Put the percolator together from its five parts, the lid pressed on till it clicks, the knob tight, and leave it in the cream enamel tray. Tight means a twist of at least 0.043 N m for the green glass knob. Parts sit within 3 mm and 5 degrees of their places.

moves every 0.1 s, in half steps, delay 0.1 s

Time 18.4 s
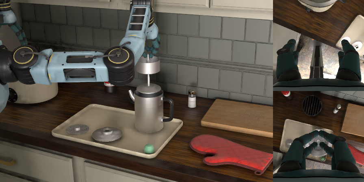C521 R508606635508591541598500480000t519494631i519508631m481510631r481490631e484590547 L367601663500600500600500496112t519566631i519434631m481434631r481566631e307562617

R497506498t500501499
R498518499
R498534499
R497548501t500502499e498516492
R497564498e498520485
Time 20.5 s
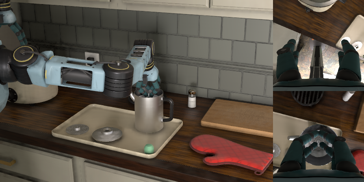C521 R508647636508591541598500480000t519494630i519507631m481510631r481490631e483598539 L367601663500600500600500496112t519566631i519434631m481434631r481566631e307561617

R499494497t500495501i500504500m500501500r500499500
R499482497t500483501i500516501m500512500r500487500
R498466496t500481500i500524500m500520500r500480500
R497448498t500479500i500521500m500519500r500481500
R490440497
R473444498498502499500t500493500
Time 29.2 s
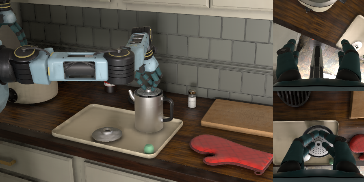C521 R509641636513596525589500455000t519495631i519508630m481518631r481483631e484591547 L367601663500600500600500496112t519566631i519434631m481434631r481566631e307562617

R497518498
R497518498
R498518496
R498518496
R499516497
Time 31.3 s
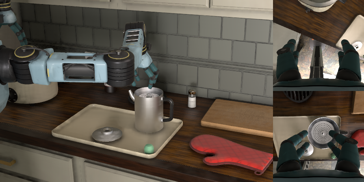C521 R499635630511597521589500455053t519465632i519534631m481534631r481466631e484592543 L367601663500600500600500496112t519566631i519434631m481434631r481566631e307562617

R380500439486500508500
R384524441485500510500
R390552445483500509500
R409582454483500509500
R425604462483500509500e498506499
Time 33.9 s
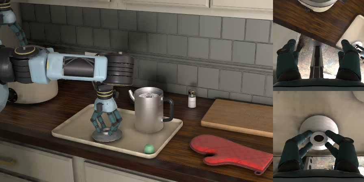C521 R466676614500600500589501455032t519477632i519525632m481526632r481477631e484593544 L367601663500600500600500496112t519566631i519434631m481434631r481566631e307562617

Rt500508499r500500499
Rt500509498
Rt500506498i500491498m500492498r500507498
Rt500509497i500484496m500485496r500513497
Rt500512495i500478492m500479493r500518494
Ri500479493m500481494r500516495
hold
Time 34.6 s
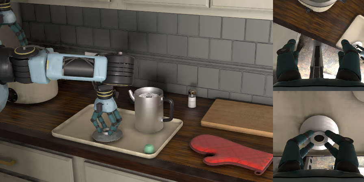C521 R466676614500600500589500455026t519481631i519523631m481524631r481479631e484593544 L367601663500600500600500496112t519566631i519434631m481434631r481566631e307562617

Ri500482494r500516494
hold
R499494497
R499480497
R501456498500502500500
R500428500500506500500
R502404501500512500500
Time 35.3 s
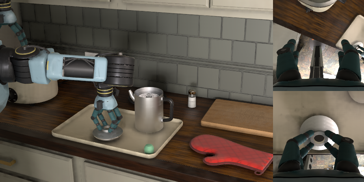C521 R467670614500600500589500454025t520482631i519523631m481524631r481480630e483593542 L367601663500600500600500496112t519566631i519434631m481434631r481566631e307562617

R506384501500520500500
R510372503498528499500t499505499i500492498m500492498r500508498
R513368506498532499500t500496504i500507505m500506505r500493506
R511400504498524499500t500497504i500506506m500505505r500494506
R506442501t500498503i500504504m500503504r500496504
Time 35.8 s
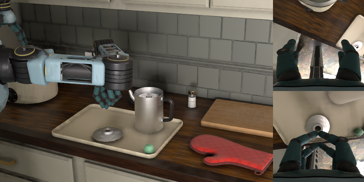C521 R469646615500600501580500440005t519489630i519511629m481511629r481490629e483592539 L367601663500600500600500496112t519566631i519434631m481434631r481566631e307562617

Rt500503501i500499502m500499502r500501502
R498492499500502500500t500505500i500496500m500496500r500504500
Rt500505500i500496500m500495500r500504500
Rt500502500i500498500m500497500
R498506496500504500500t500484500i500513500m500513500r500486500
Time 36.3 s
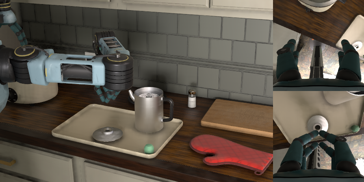C521 R469644615500600500578500438000t519494631i519509631m481508631r481493631e483592539 L367601663500600500600500496112t519566631i519434631m481434631r481566631e307562617

R496518495500512500500t500476500i500526500m500526500r500473500
R493540496500522500500t500472500i500527500m500528500r500471500
R491560495500532500500t500481500
R490578494500540500500
R488590493500544500500
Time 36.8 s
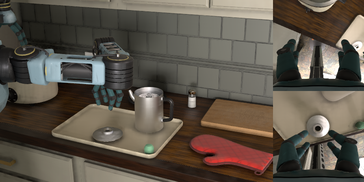C521 R468653614500600500567500426056t519464631i519535631m481536631r481464631e483592539 L367601663500600500600500496112t519566631i519434631m481434631r481566631e307562617

R488588493501542498500i500502500
R491580492501540498500
R492564493503532499500
R496548495502522501500
R498530496
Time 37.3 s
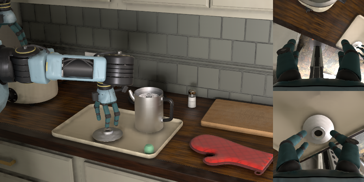C521 R467669614500600500546500411058t519463631i519537631m481537631r481462631e484592542 L367601663500600500600500496112t519566631i519434631m481434631r481566631e307562617

hold
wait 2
R497498498
hold
R497500498t500505500i500495500m500495500r500505500
R497512498
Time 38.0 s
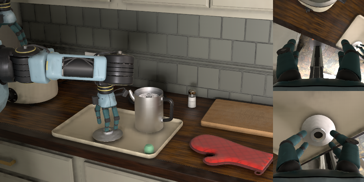C521 R467671614500600500544500410057t519463631i519537631m481537631r481463631e484592542 L367601663500600500600500496112t519566631i519434631m481434631r481566631e307562617

R497522498i500495500m500495500r500505500
R497526498t500505500i500495500m500495500r500505500
R497524498t500505500i500495500m500495500r500505500
R498516499501502498500t500506500i500495500m500495500r500505500
Rt500506500i500495500m500495500r500505500
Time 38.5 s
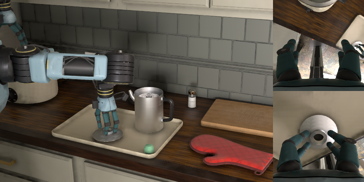C521 R467676614500600500544500410042t519471632i519529631m481530631r481470631e484592544 L367601663500600500600500496112t519566631i519434631m481434631r481566631e307562617

Rt500506500i500495500m500495500r500505500
R497500498500500500500t500506500i500495500m500495500r500505500
Rt500506500i500495500m500494500r500505500
Rt500504500i500494500m500494500r500505500
Rt500502500i500499500m500499500r500501500
Rt500506498i500492498m500492498r500506498
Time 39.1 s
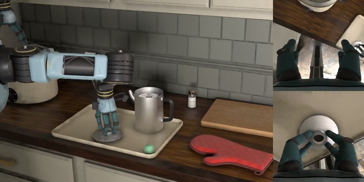C521 R467676614500600500544500410031t519478632i519525632m481525632r481476631e484592545 L367601663500600500600500496112t519566631i519434631m481434631r481566631e307562617

Rt500510496i500486495m500486495r500513496
Rt500513495i500482493m500482493r500517494
R499498497i500483494m500482494r500516495
Rt499509497i500486496m500486496r500513496
Rt499507498i500489497m500489497r500510497
hold
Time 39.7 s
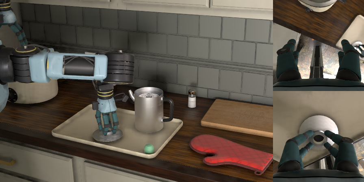C521 R467676614500600500544500410027t519480631i519523631m481523631r481478631e484592544 L367601663500600500600500496112t519566631i519434631m481434631r481566631e307562617

R497488498
R497474498
R498450499
R503424499e496504479
R504400500e496506479
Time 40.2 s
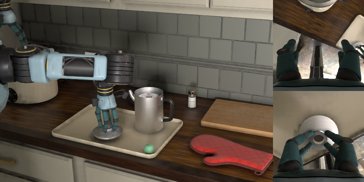C521 R467669614500600500543500410027t519480631i519523631m481523631r481477631e484592542 L367601663500600500600500496112t519566631i519434631m481434631r481566631e307562617

R508382502t499509498i500486496m500486496r500513497e497506482
R511370504t499510497i500485495m500484495r500514496e499504490
R516366505t499511497i500484495r500515496
R523372509r500515495
R536382515
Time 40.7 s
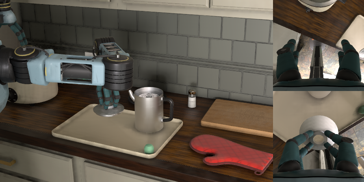C521 R470644615500600501543501410027t519480631i519523631m481523631r481478631e483592539 L367601663500600500600500496112t519566631i519434631m481434631r481566631e307562617

R554408523
R576436532
R593470540
R604496544
R601512542
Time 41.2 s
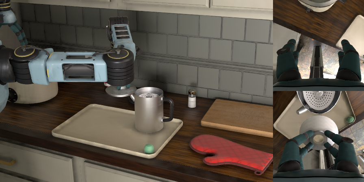C521 R486632622499600500543500410027t519480631i519523631m481523631r481478631e484590546 L367601663500600500600500496112t519566631i519434631m481434631r481566631e307562617

R589518538
R571516529
R551512519
R532508512
hold
